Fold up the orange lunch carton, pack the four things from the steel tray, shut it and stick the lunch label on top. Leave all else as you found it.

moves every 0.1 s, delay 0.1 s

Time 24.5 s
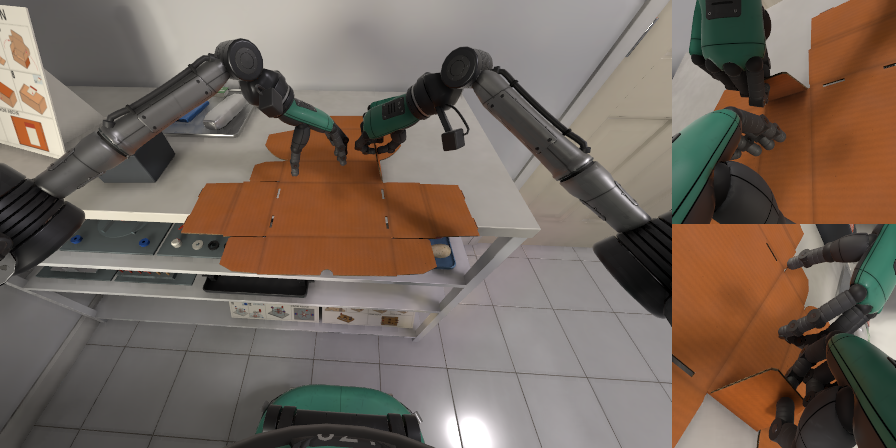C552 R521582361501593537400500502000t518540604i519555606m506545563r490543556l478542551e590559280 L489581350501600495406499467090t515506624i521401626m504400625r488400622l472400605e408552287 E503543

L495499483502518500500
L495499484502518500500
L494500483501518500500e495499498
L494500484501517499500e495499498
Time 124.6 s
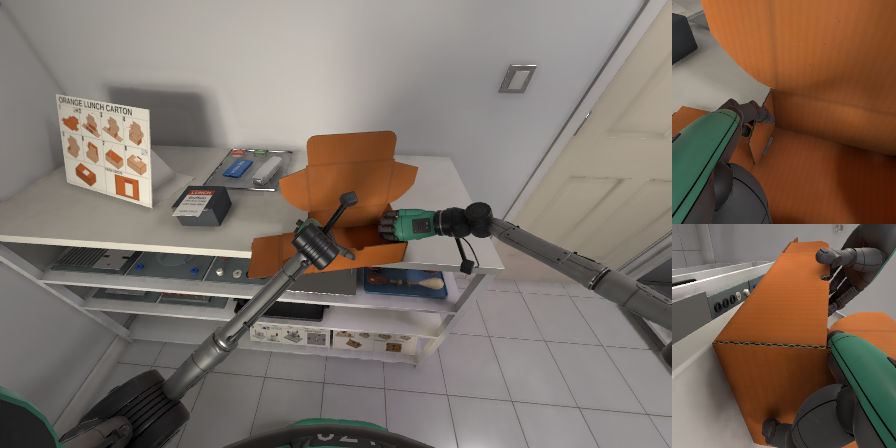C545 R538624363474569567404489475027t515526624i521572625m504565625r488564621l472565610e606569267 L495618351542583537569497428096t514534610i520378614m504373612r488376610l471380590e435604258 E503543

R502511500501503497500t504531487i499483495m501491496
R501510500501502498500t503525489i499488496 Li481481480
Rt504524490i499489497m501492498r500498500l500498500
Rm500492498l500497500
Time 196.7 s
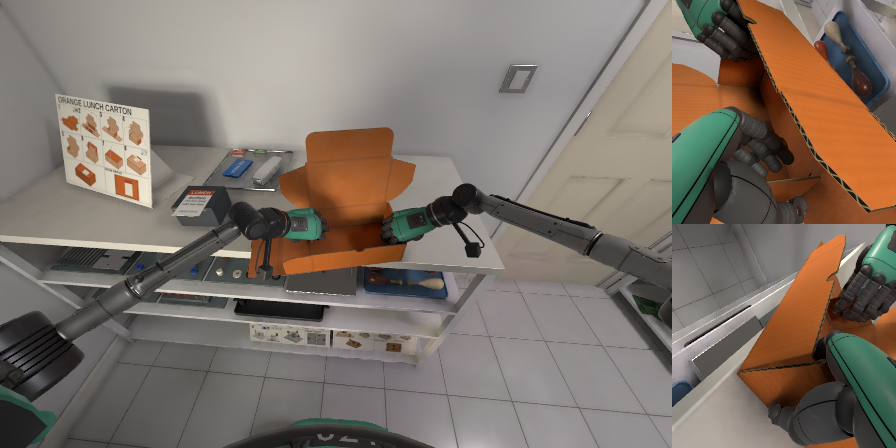C545 R541628356492592538402500481003t515541624i522560624m504560624r487559621l472563609e604559275 L479622359492581558401500485032t515477624i521430625m504430625r488429621l472427609e403582269 E503543

L506461470
L511466468
L521477467
L530489466
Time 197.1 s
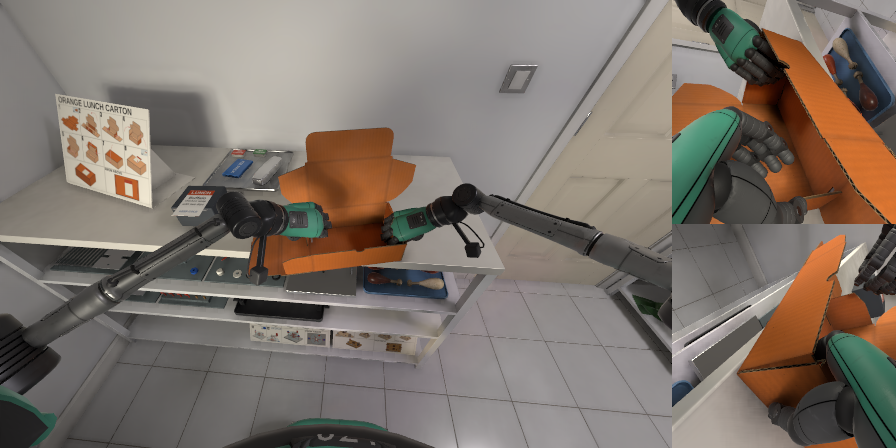C545 R541628356492592538402500481003t515541624i522560624m504560624r487559621l472563609e604559275 L483608348492581558401500485032t515477624i521430625m504430625r488429621l472427609e398580267 E503543

L535496466
L537499468
Ri498484493m501491496r501497499 L539506474
L541514481
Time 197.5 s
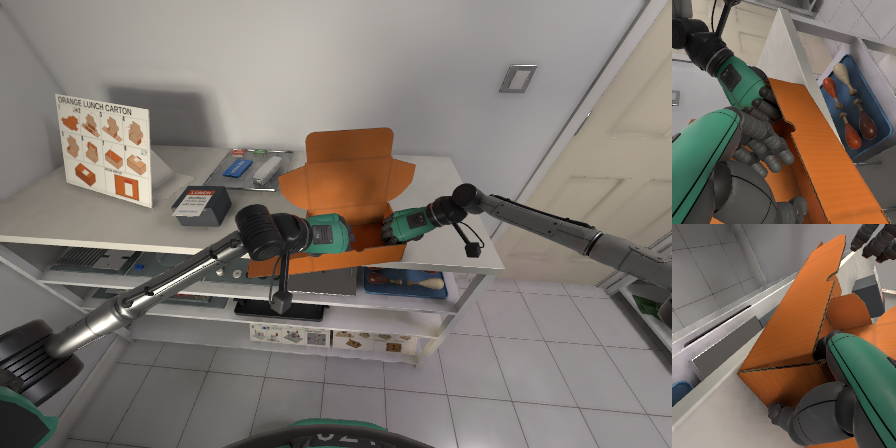C545 R541628356492592538402500481003t515541624i522560624m504559624r487559621l472563609e604559275 L499606332492581558401500485032t515477624i521430625m504430625r488429621l472427609e408587268 E503543

L540520489
L537523495
L526522501
L514518506
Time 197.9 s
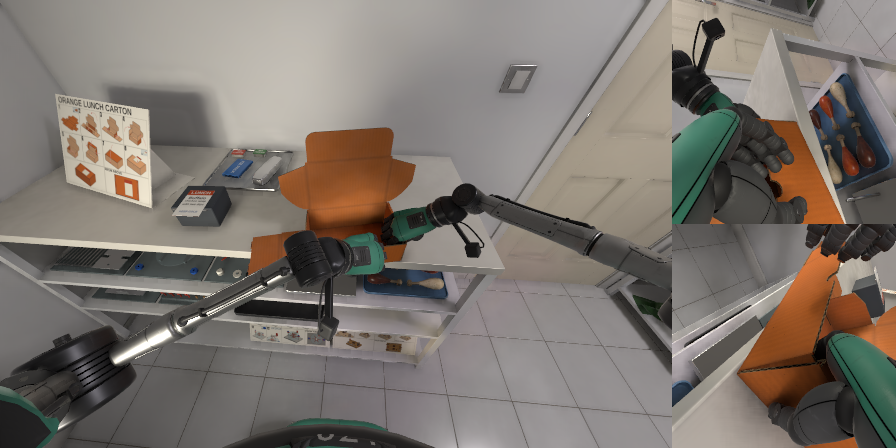C545 R541628356492592538402500481003t515541624i521560624m505560624r488559621l472563609e604559275 L515614328491581557401500485032t515477624i521430625m504430625r488429621l472427609e420594269 E503543

L505510508
L501503508
L499500508
L499500508
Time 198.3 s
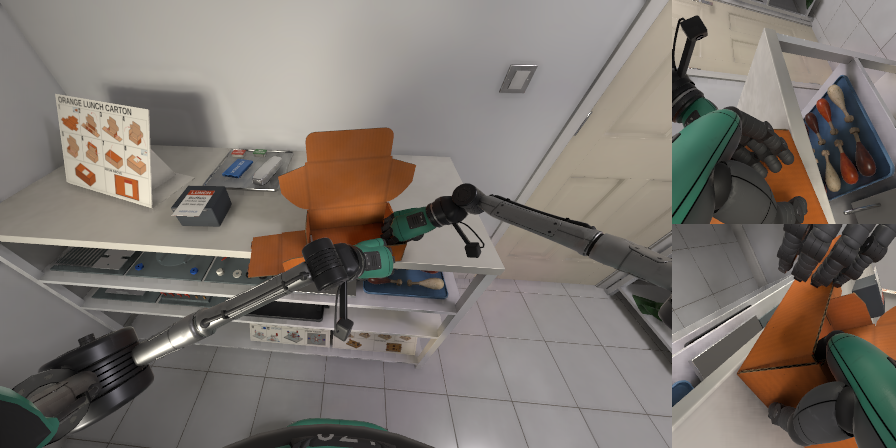C545 R541628356492592538402500481003t515541624i521560624m505559624r488559621l472563609e604559275 L517618331491581557401500485032t515477624i521430625m504430625r488429621l472427609e422594269 E503543

L499500505
hold
hold
hold
L500500503
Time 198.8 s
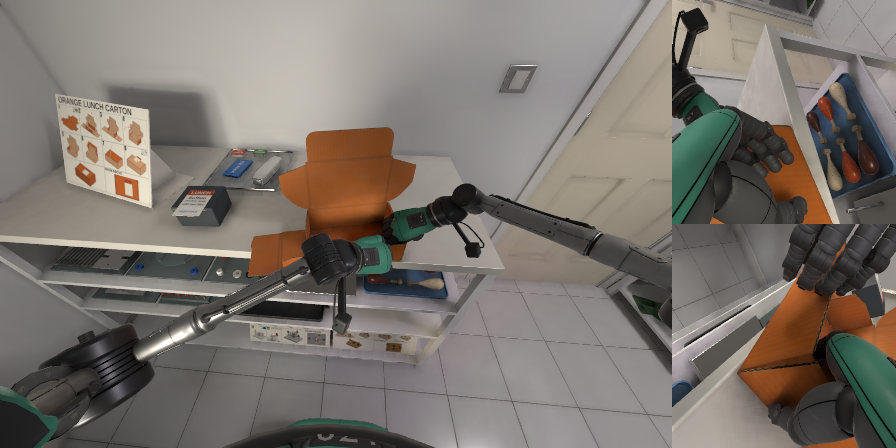C545 R541628356492592538402500481003t515541624i521560624m505559624r488559621l472563609e604559275 L517618333492581558401500485032t515477624i521430625m504430625r488430621l472427609e422593270 E503543

L499500505
L499500506r499499501
L499501506r499498501
hold
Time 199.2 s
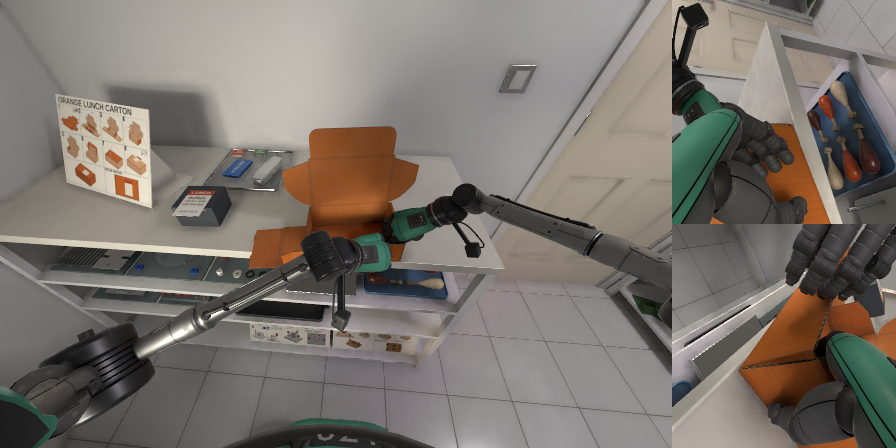C545 R541628356493592538402500481003t516541624i521560624m505559623r488558621l472563609e604559275 L516618335492581557401500485032t515477624i521430625m504430625r488431621l472427609e422593271 E503543

hold
R500503499499500500500 Lr499497501
hold
L502500500r500496501
L509502494501501500500r500496501
L517506488501502500500r500496501
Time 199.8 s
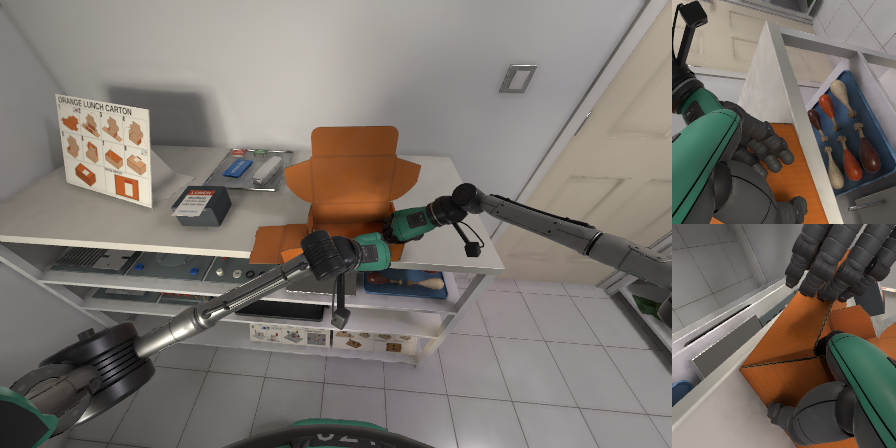C545 R541628357493592537402500482003t516541624i521560624m505559623r488558621l472563609e604559275 L517618335492581558401500485032t515477624i521430625m504430625r487429622l472427609e423593270 E503543

L523510490502504501500r500500499
L524511496503505501500r500502499
L515508503503504500500
L505503506
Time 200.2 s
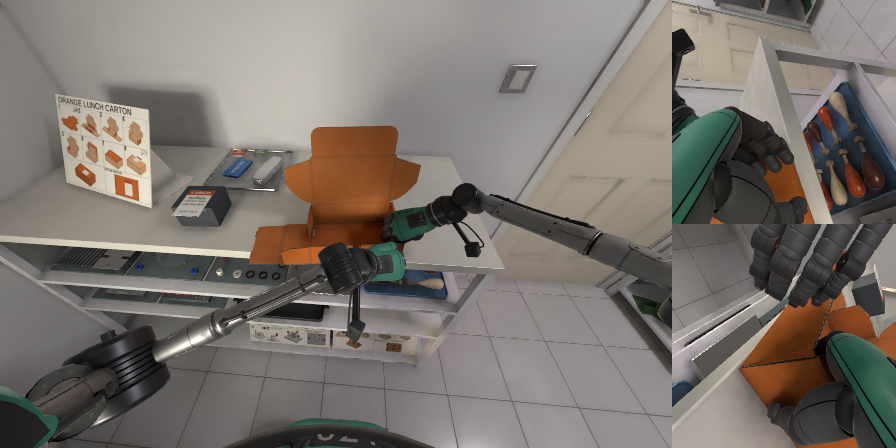C545 R541628356493592537402500481003t516541624i521560624m505559623r488558621l472563609e603559275 L526622332494579561400500491032t515477624i521430625m504430625r487428621l472427609e428595271 E503543

L501500508
L500500508
L500500508
L500500507
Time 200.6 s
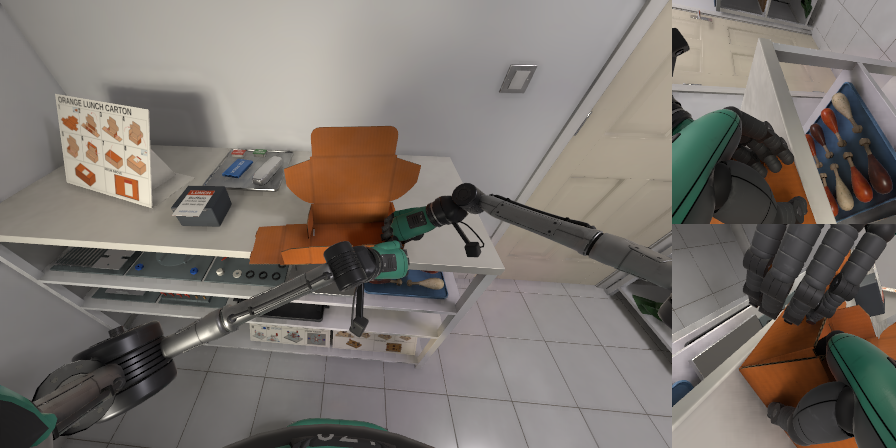C545 R541628356493592537402500481003t516541624i521560624m505559623r488558621l472563609e604559275 L527623335495579561400500492032t515477624i521430625m504430625r487429621l473428609e429594272 E503543

L499500506
Rt504528486i499483493r500499500 Ll498499500
Ll497499500
hold
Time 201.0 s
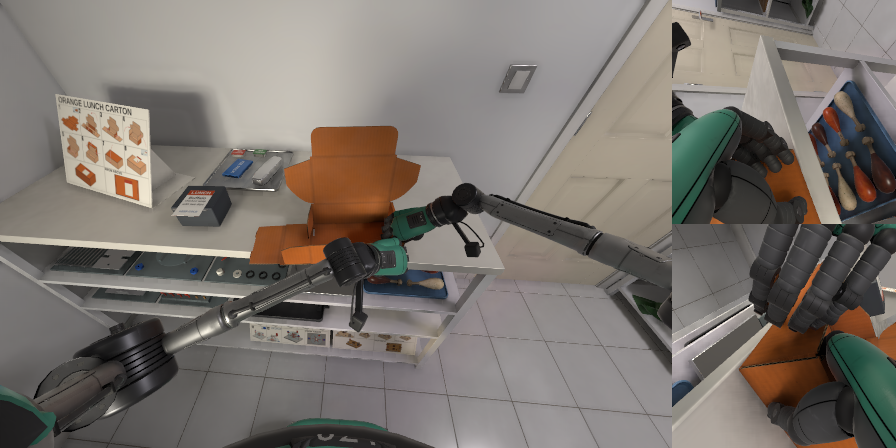C545 R541628357493592537402500481003t516541624i520560624m505559623r488558621l472563609e604559275 L527622337496579562400500492032t515477624i521430625m504430625r487429621l475428609e429594273 E503543

Ll496499500
L500501503
L498498504t500503500i500497500m500497500r500497500l496496500
L489484497t500509500i500491500m500491500r500492500l496489500
L481468493t500511500i500489500m500489500r500489500l495487500
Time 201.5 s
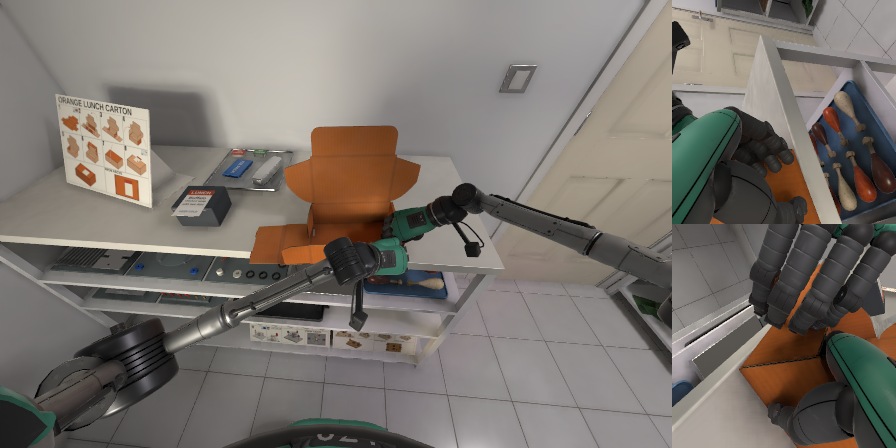C545 R541628357493593537402500482003t516541624i520560624m505559623r488558621l472563609e603559275 L526622337495579562400500492035t515478624i521428625m504428625r487427621l474426609e427593273 E503543

L479461502498500499500r500492500l497490500
L482463518496502498500l501496500
L489474537495504497500l502500500
L496486550493505495500l502502500
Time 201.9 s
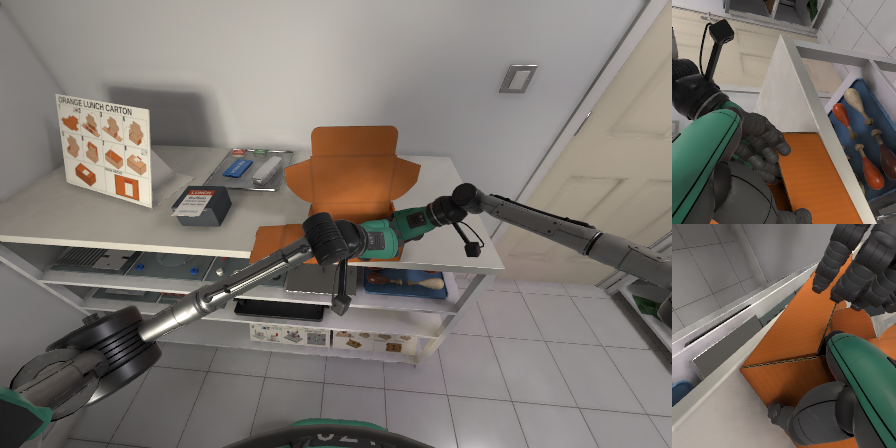C545 R541628357493593537402500482003t516541624i520560624m505559623r488558621l472563609e604559275 L519608338498580560400502494054t515487624i521419625m504418625r487418621l471414609e423589276 E503543

L500491555492505494500
L502492554493505493500
Rt503527487 L512496548494504493500
L523502539495504494500
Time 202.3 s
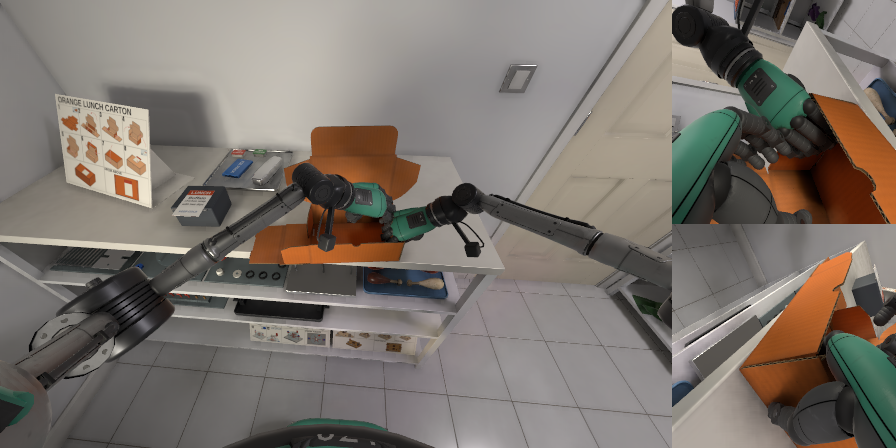C545 R541628356493593537402500481003t516541624i520560624m505559623r488558621l472563609e604559275 L518603360508586551400509500055t515488624i521418625m504418625r487418621l473415609e427581286 E503543

L525508526496502497500
L520512513498501498500
L512509504
hold
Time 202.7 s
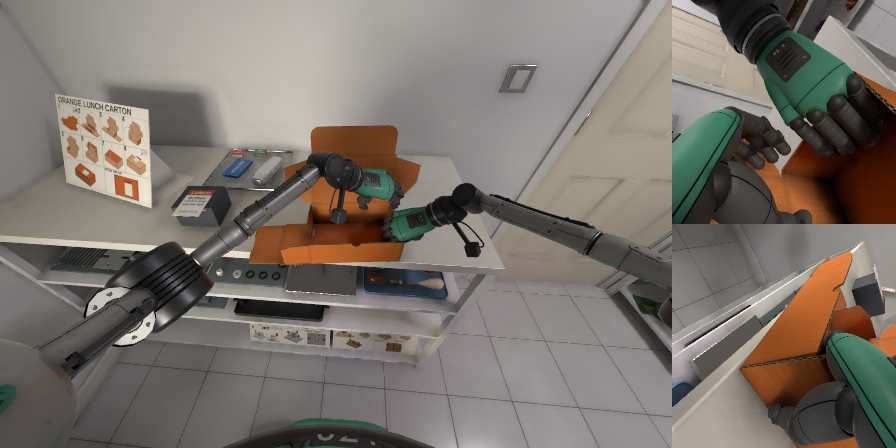C545 R541628356493593537402500481003t515541624i520560624m505559623r488558621l472563609e603559275 L528607372516588545401516504055t515488624i521418625m504418625r487418621l473415609e442576292 E503543

hold
hold
L500504500
R501504499 L500508500
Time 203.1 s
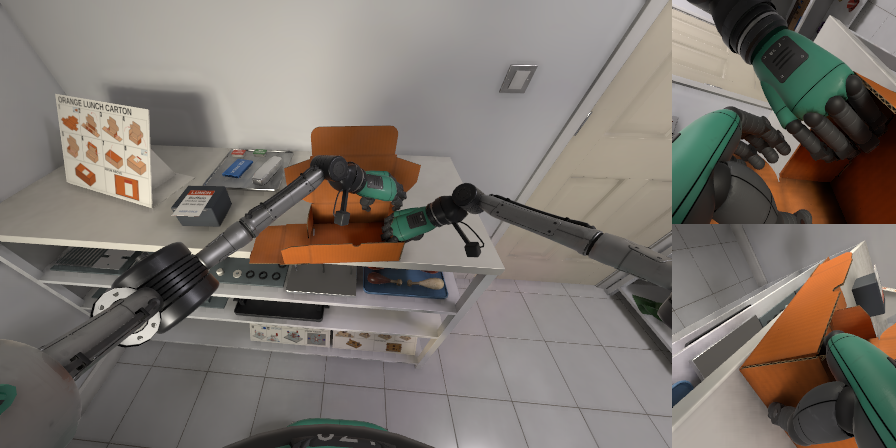C545 R541628356493593537402500481003t515541624i520560624m505559623r488558621l472563609e604559275 L529607372516588545401516504055t515488624i521418625m504418625r487418621l473415609e442576292 E503543

R501506499 L500510500
R501509499 L500509500
R501511499 L500510501
R501513499 L500512501i501502500
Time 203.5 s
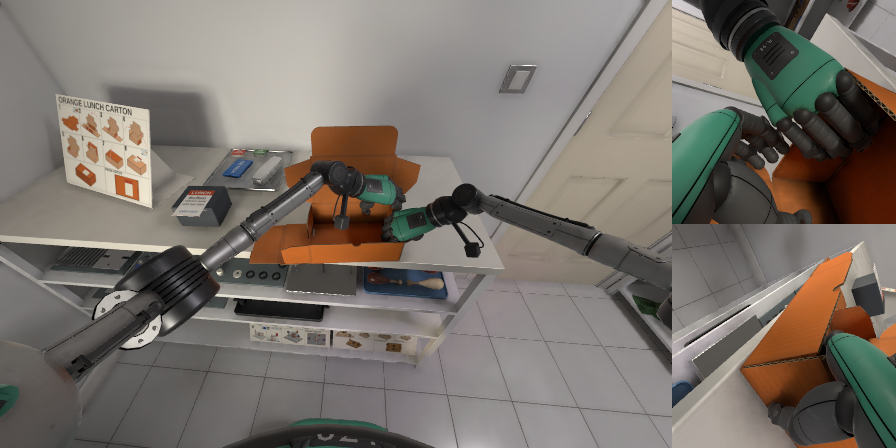C545 R541628357493592538402500482003t515541624i520560624m505559623r488558621l472563609e604560276 L529610372517587546401517504056t515488624i520416625m504418625r487418621l473415609e443578292 E503543

R501514499 L499512502i502503500
Rt504530484i500485494m500495498r500497499 L499511502
Li503505500
Li503506501
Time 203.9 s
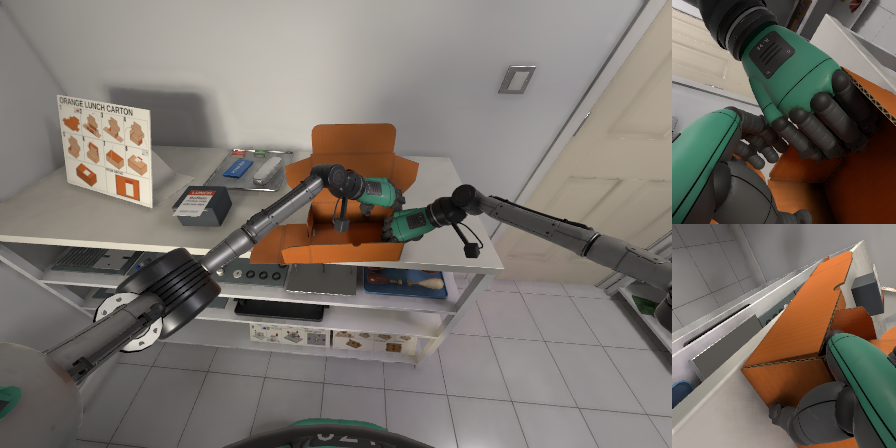C545 R541629357493592538402500482003t515542623i520561624m504559623r488558621l472563609e603560276 L529611372518587546402518504057t515488624i519415625m504418625r487418621l473415609e443578292 E503543

R500512499t503522489i500488496m500495498r500498499
R500507499t501508498i500496499m500498500r500499500 L499508502i503507501
R500502499t500499500i500501500m500501500r500501500l500501500 L499507502i503507500
R500501499t500499500i500501500l500502500 Li503508500
Rt500499500i500502500m500502500r500502500l500503500
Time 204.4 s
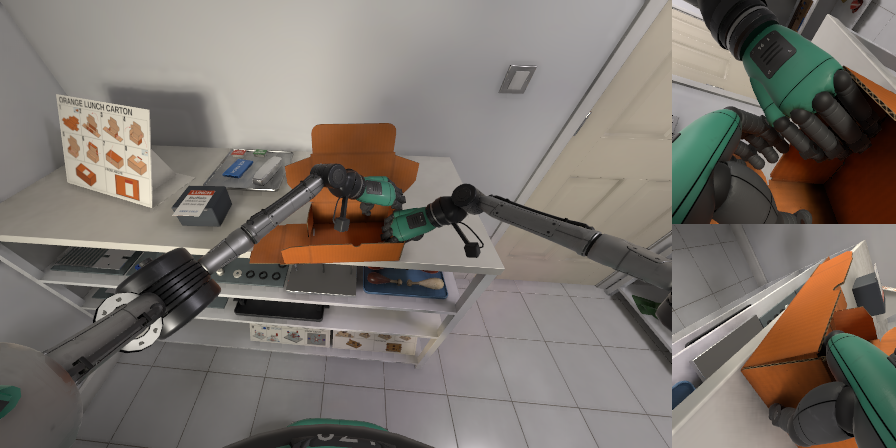C545 R541628356493593537402500482007t514540624i520562625m504560624r487558621l472563609e604560275 L529610372518587546402518504056t515488624i521416625m504418625r487418621l473415609e443578291 E503543

R501501500t500499500i500502500m500502500r500503500l500503500 Li502508500
R501500500501500500500t501493500i500506500m500506500r500507500l500506500
R500497500504502500500t501482500i501514500m500512501r500512500l500511500
R499492499507504501500t501479500i501521500m500515501r500512500l500514500 Li501509501
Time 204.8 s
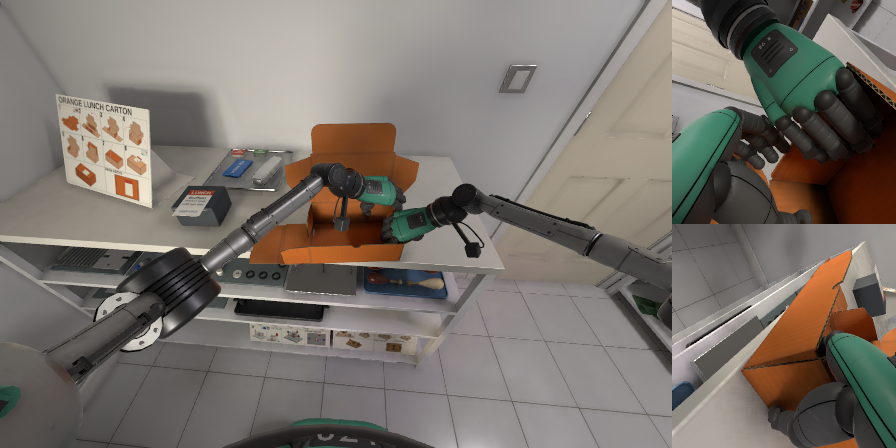C545 R541628356493593537402500481012t514537624i520565625m504563624r487562621l473567609e604560275 L529610372518587546402518504056t515488624i521417625m504418625r487418621l473415609e443578291 E503543

R498489499509505502500t500483500i502522499m500515501r500512501l500510500
R498489499510505502500i501508500m500510500r500509500e513492489
R498490500510505501500i500498500m500507500r500506500l500502500
R497489501510504501500i500493501m500502500
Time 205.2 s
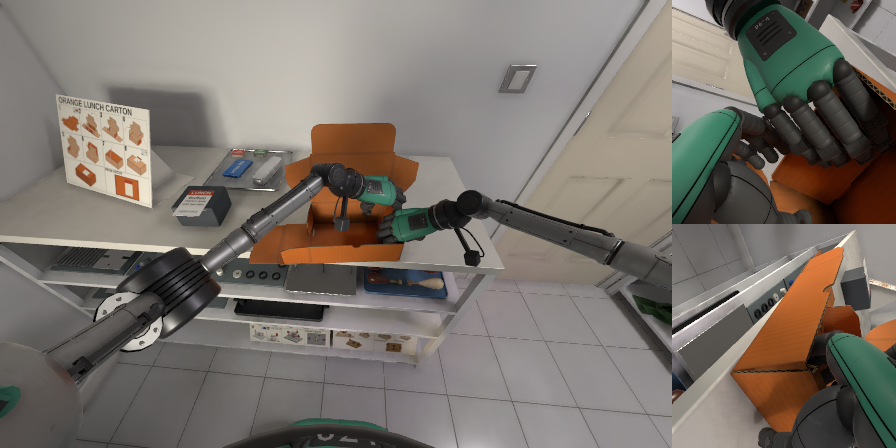C545 R540624356495586550401500489054t515516624i521587625m504583625r487578622l473581609e610556270 L529610372518587546402518504055t515488624i521418626m504418625r487418621l473415609e443578291 E503543

R497490501509503501500i500494500m500499500
R498492501508503501500i500496500m500496500 Li501508499
R499495501505502501500i500498500m500496500
hold
